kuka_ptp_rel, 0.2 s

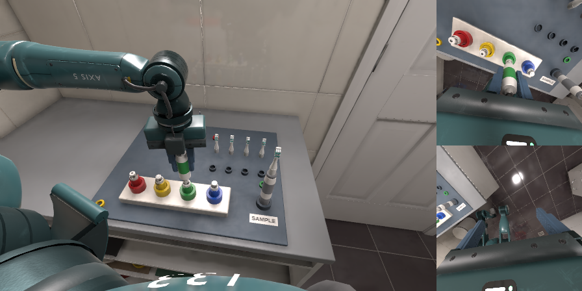R joints -19 137 37 103 -45 89 -145, 395 -271 341, 0 0 -100, 0 -100 0, 110. L joints 116 68 -112 132 -82 85 -87, 334 257 147, 1 0 -100, 52 -85 1, 26. Torso joints 350. Base. Head 29 42. Camera 103 40 485, 65 36 -67, 48 -88 0

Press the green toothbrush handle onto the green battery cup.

R: PTP_REL {A1 -0.04, A2 0.06, A3 0.02, A4 -0.04, A5 0.02, A6 -0.01, A7 0.01}
L: PTP_REL {A1 -0.03, A2 0.03, A3 0.00, A4 -0.04, A5 -0.01, A6 -0.01, A7 -0.06}
L: GRIP(1.5)
